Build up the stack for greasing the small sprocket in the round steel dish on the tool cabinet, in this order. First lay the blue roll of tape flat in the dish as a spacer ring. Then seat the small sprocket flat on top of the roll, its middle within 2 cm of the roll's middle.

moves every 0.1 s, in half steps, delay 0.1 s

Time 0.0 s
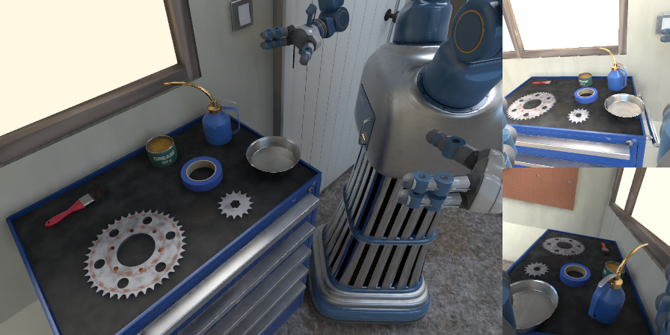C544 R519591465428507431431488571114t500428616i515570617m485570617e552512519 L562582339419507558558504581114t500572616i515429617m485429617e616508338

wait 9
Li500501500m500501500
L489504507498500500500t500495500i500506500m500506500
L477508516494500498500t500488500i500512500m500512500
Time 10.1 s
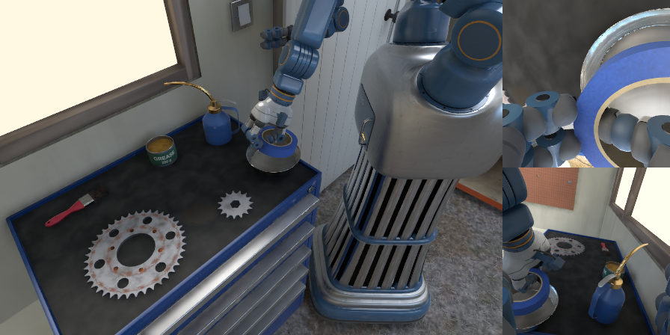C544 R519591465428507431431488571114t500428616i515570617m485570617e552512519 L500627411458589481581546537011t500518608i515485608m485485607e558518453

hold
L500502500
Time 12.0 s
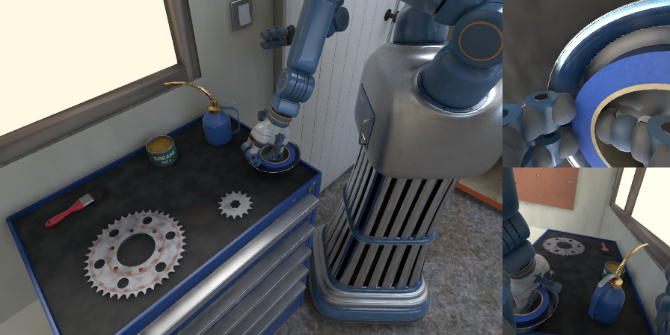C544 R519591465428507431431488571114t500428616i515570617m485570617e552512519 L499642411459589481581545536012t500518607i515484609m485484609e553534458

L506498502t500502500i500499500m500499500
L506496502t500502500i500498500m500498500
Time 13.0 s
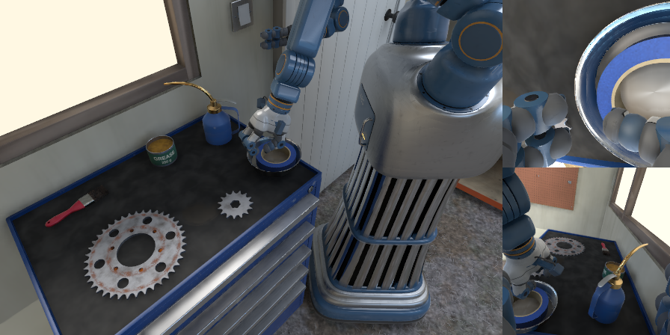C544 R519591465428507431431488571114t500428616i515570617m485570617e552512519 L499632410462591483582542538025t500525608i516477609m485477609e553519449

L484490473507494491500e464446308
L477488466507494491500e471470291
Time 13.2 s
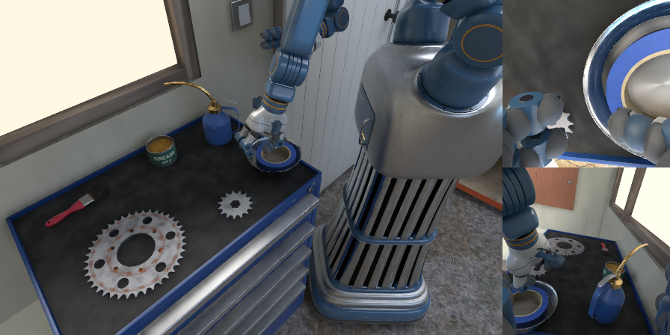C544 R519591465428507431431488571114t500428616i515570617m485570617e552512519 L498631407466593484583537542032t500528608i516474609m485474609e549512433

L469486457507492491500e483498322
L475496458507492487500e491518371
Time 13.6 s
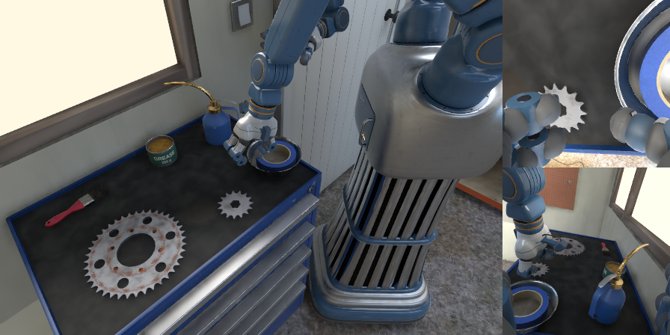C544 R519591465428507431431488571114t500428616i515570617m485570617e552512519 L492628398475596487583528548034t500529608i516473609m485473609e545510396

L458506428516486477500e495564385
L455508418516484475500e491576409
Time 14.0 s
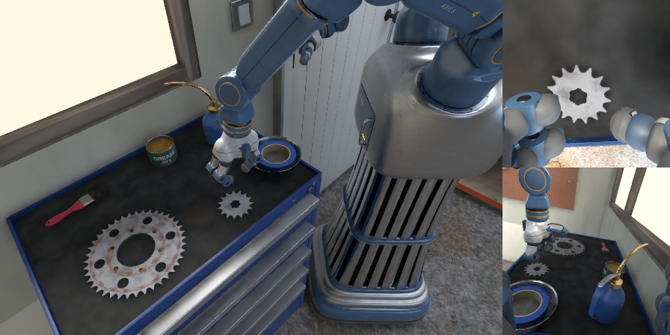C544 R519591465428507431431488571114t500428616i515570617m485570617e553511519 L483630384492600496581509559034t500529608i516473609m485473609e543523373

L468534449514488481500
L483534468509492487500e485578485
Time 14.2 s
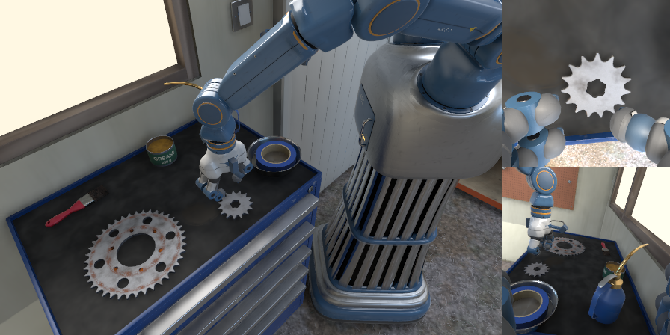C544 R519591465428507431431488571114t500428616i515570617m485570617e553512519 L479632377501600502578498563034t500529608i516473609m485473609e541533369

L493526485505496492500e493550491
L498514494500498498500
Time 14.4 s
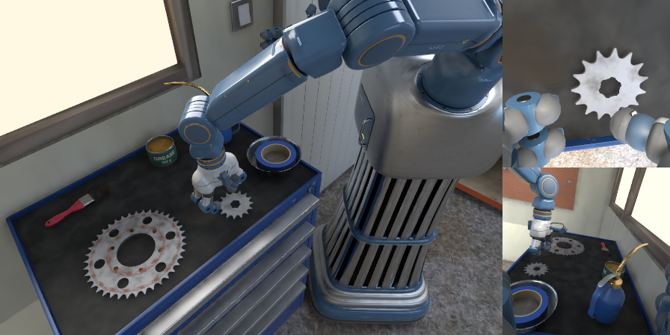C544 R519591465428507431431488571114t500428616i515570617m485570617e553512519 L476636373507600506575491565034t500529608i516473609m485473609e539542367

hold
hold
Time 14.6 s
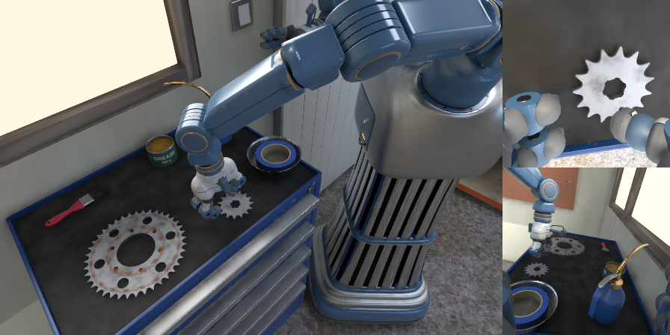C544 R519591465428507431431488571114t500428616i515570617m485570617e552511519 L476638372508599507575489565034t500529608i516473609m485473609e539545367

hold
L504518502
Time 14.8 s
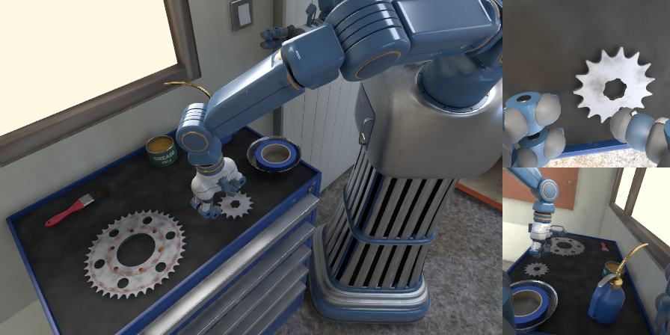C544 R519591465428507431431488571114t500428616i515570617m485570617e552512519 L476638372508599507575490566034t500529608i516473609m485473609e539545367

L505536506
L504542504
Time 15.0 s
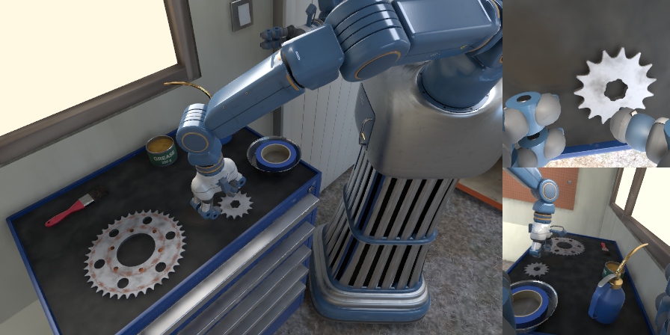C544 R519591465428507431431488571114t500428616i515570617m485570617e552512519 L476639372508599507575490566034t500529608i516473609m485473609e539546367

L500536500
L502530500
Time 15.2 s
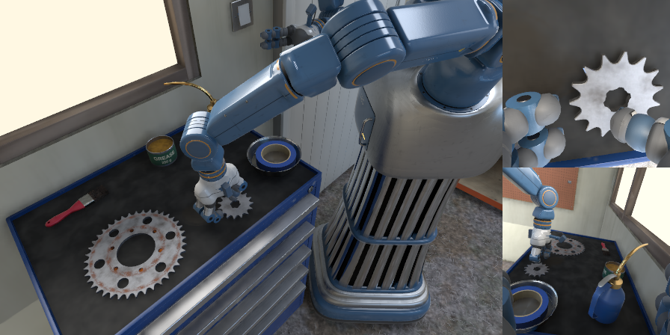C544 R519591465428507431431488571114t500428616i515570617m485570617e552512519 L476644373508599507575490566034t500529608i516473609m485473609e538549367

L502522500
L502512500
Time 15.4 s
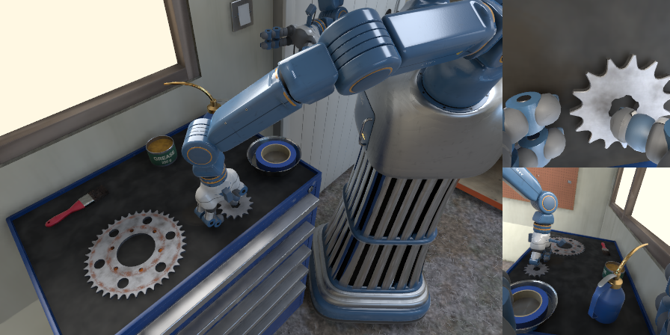C544 R519591465428507431431488571114t500428616i515570617m485570617e552512519 L477648373508599507575490566034t500529608i516473609m485473609e538552367

hold
hold
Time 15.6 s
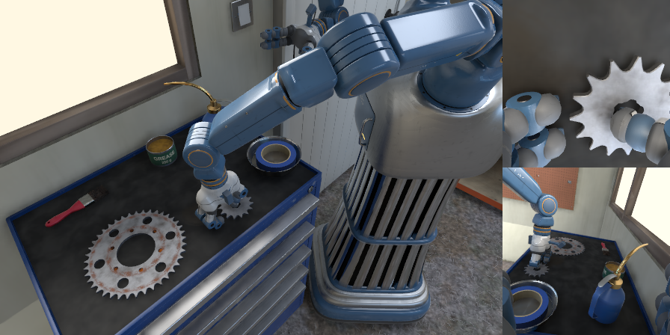C544 R519591465428507431431488571114t500428616i515570617m485570617e552512519 L477649373508599507575490566033t500529608i516473609m485473609e537553367

Li499500501m500500501
Lt500498501i499502501m500502501
Lt500495501i500504501m500504501
Lt500495500i500505500m500505500
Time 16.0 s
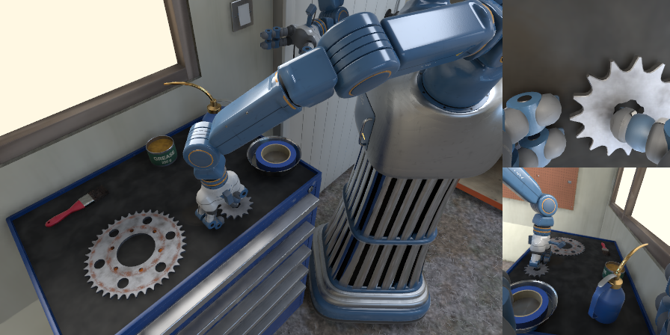C544 R519591465428507431431488571114t500428616i515570617m485570617e552512519 L476649373507600506575490566033t500529608i515473609m485473609e537553367

Lt500495500i500505500m500505500
Lt500500499i500505500m500505500
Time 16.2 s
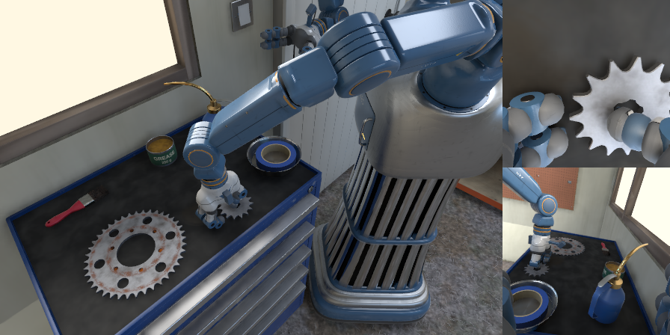C544 R519591465428507431431488571114t500428616i515570617m485570617e552512519 L476649373507600506575490566028t500526608i515476609m485475609e537553367

Lt500501500i500505500m500505500
Li499500500m500505500
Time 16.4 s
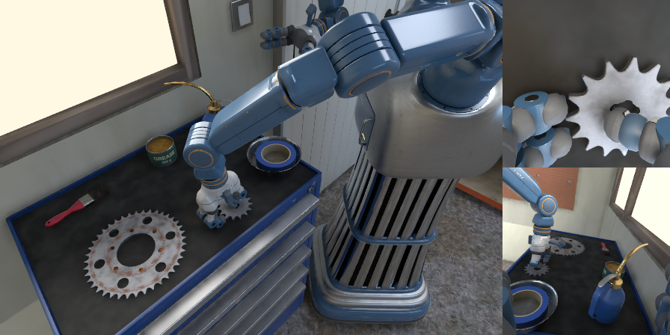C544 R519591465428507431431488571114t500428616i515570617m485570617e552512519 L477649373507600506575490566024t500524608i515478609m485478609e537553367

L502500502i500499500m500505500
Lt500497499i500502499m500502499
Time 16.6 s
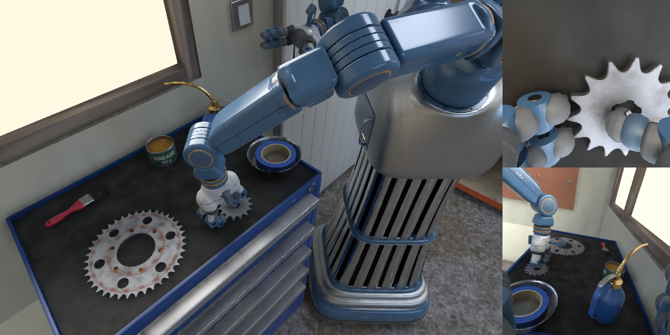C544 R519591465428507431431488571114t500428616i515570617m485570617e552512519 L476649373507600506575490566023t500526608i515480610m485480610e537553367

Lt500496498i500503499
Li500504499m500502498
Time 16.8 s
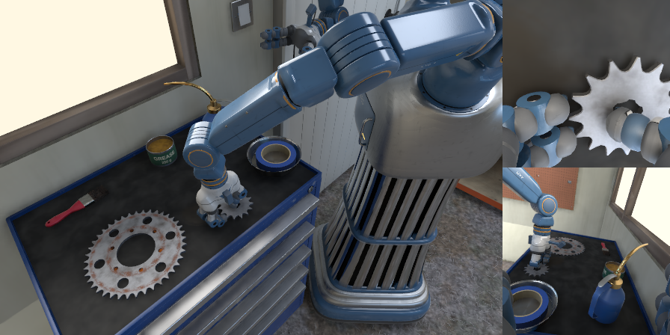C544 R519591465428507431431488571114t500428616i515570617m485570617e552512519 L477649373508600506575490566023t500526608i515479609m485481610e537553367

Lt500495498i500503499m500503498
hold
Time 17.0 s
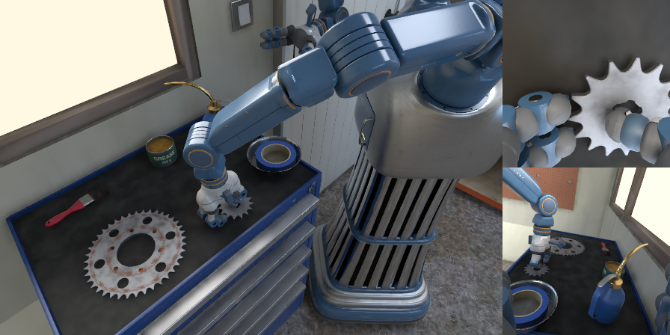C544 R519591465428507431431488571114t500428616i515570617m485570617e552512519 L477649373508599507575490566022t500525608i515480609m485481610e537553367

Lt500495497i500504498m500504497
Lt500494497m500505497
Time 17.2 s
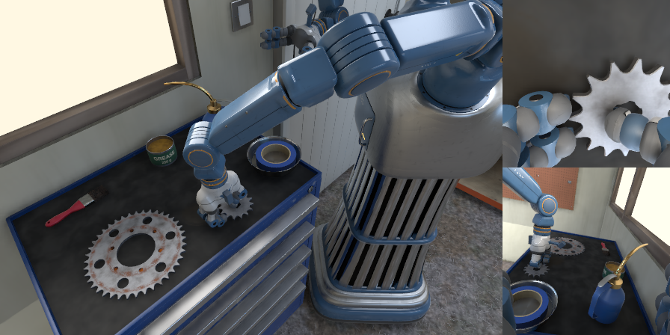C544 R519591465428507431431488571114t500428616i515570617m485570617e552512519 L477649373508599507575490566022t500525608i515480609m485481610e537553367

Li500505498
hold
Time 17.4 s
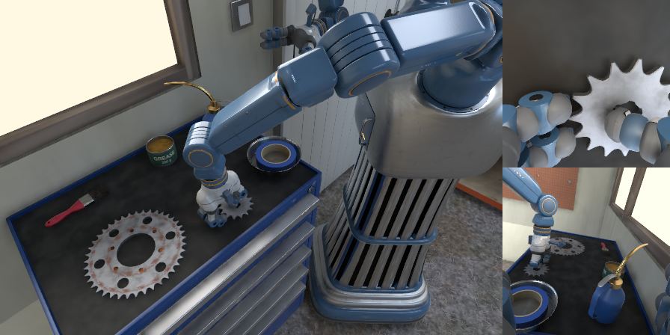C544 R519591465428507431431488571114t500428616i515570617m485570617e552512519 L477649373508599507575490566022t500525608i516481609m485481610e537553367

Lt500493496i499505497m500506497
Li499506497
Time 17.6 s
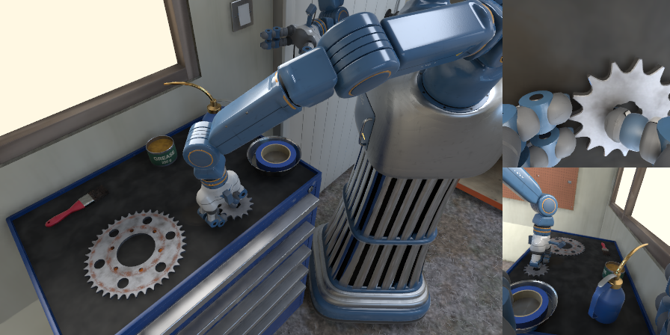C544 R519591465428507431431488571114t500428616i515570617m485570617e552512519 L477649373508599507575490566021t500525608i516481609m485481610e537553367

L500498500t500492495m501506496
L500494500i499506496
L500486500t500491495i499507496m501507496
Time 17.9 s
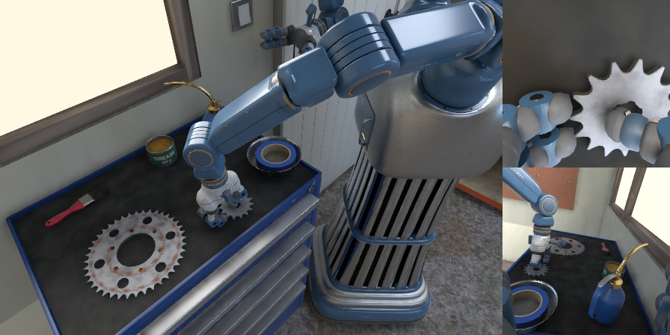C544 R519591465428507431431488571114t500428616i515570617m485570617e552512519 L477649373508599507575490566021t500525608i516481609m484481610e537553367

L500478500
L502472500t500490494i499507495
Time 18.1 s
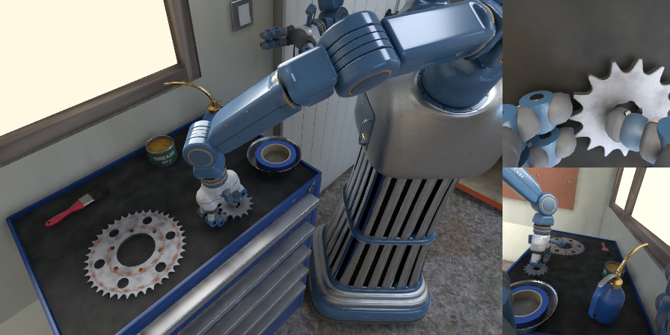C544 R519591465428507431431488571114t500428616i515570617m485570617e552512519 L477648373508599507575490566021t500525608i516481609m485481610e538552367

L502464500
L504450504t500489493i499508495m501508495
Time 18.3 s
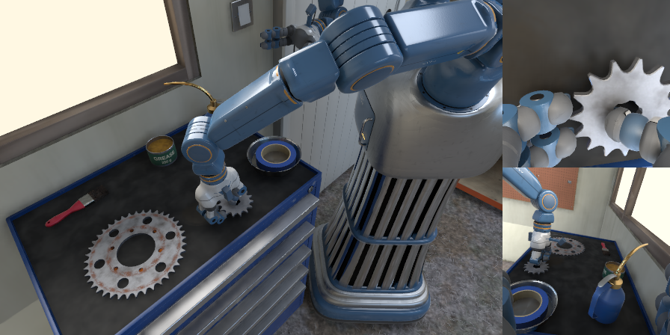C544 R519591465428507431431488571114t500428616i515570617m485570617e552512519 L477645373508599506575490566021t500525608i516481609m485481610e538550367

L509438513
L525444532e514434503
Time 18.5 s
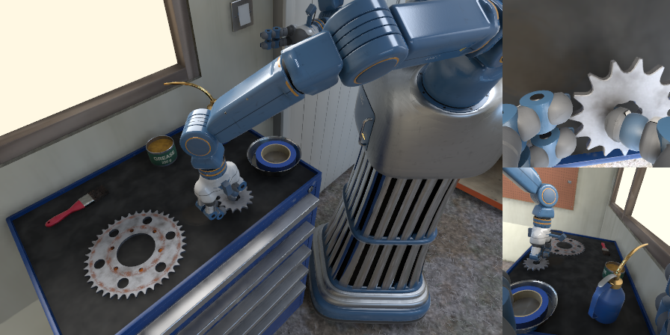C544 R519591465428507431431488571114t500428616i515570617m485570617e552512519 L477640373508599506575490566021t500525608i516481609m485481610e539546366

L540456551500502500500t500488492i498509494m501509494
L547472562
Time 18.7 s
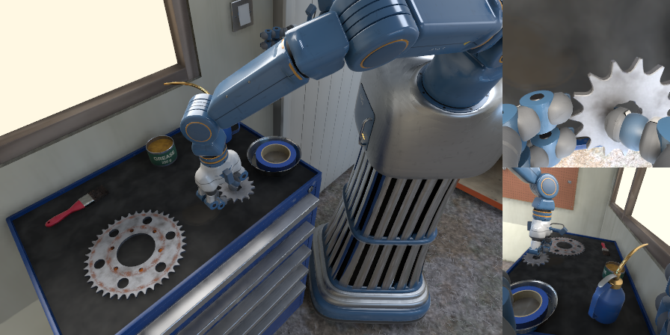C544 R519591465428507431431488571114t500428616i515570617m485570617e552512519 L479634377507600507575490566021t500525608i516481609m485481610e541539366

L551484568
L553492569500502498500t500487491i498510493m501510494
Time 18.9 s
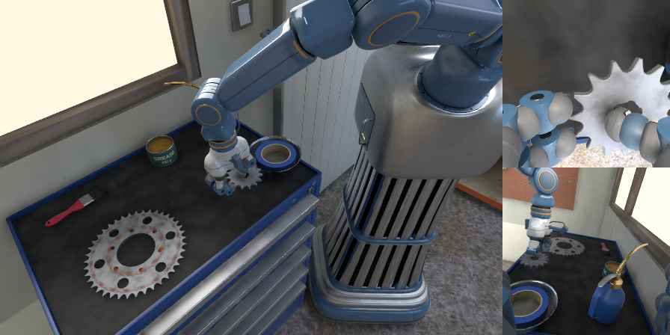C544 R519591465428507431431488571114t500428616i515570617m485570617e552512519 L484630383507600506576491565021t500525608i516481609m485481610e542532367

L553492569
L553492569502502500500
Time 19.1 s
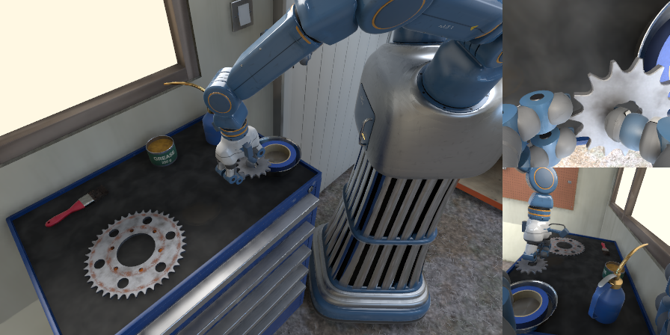C544 R519591465428507431431488571114t500428616i515570617m485570617e552512519 L490630391508600506576490564021t500525608i516481609m485481610e543527369

L553490569502502500500t500486490i498511493m501511493e506464531
L547494562
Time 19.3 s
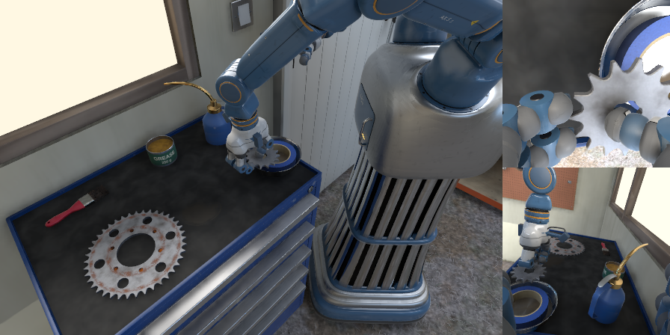C544 R519591465428507431431488571114t500428616i515570617m485570617e552512519 L495629399507600506576490564021t500525608i516481609m485481610e544523371

L540498553500502498500t500485489i498512492
L527502538
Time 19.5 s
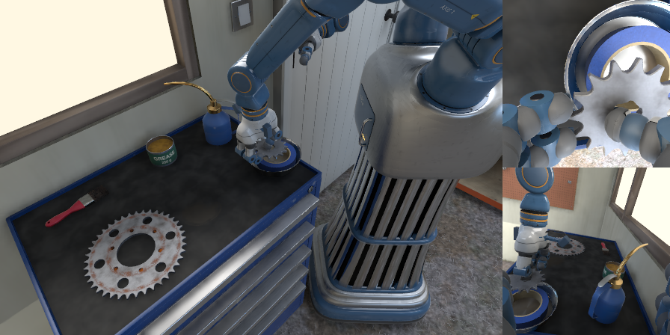C544 R519591465428507431431488571114t500428616i515570617m485570617e553512519 L501628406507600506577490563021t500525608i516481609m485481610e544520375

L516506521t500484488i498512491m501512492
L509506509
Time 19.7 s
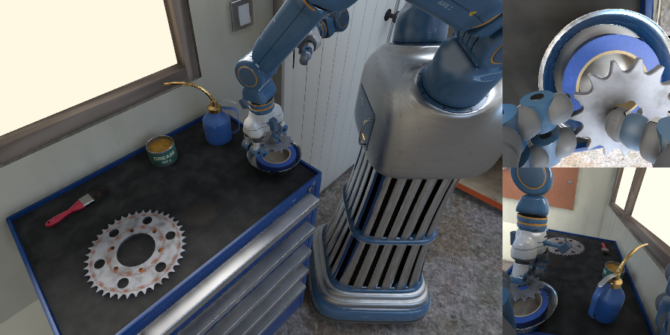C544 R519591465428507431431488571114t500428616i515570617m485570617e553512519 L504629410508600506577490563021t500525608i516481609m485481610e544518377

hold
hold
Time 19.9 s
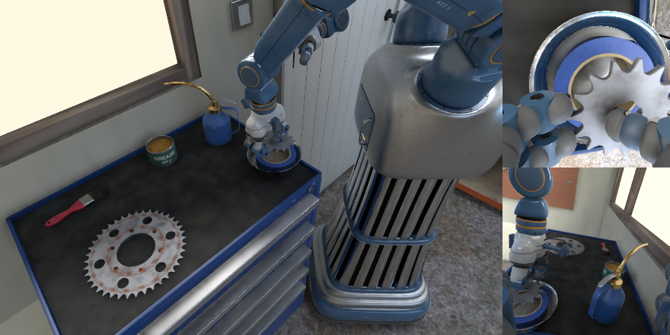C544 R519591465428507431431488571114t500428616i515570617m485570617e553512519 L505630411508599506577490563021t500525608i516481609m485481610e544519378

hold
L500516498
L500534498
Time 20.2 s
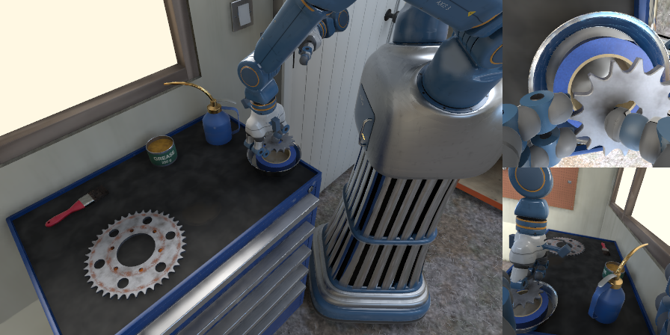C544 R519591465428507431431488571114t500428616i515570617m485570617e553512519 L505630411508599506577490563021t500525608i516481609m485481610e544519378

L500536498
L498528500
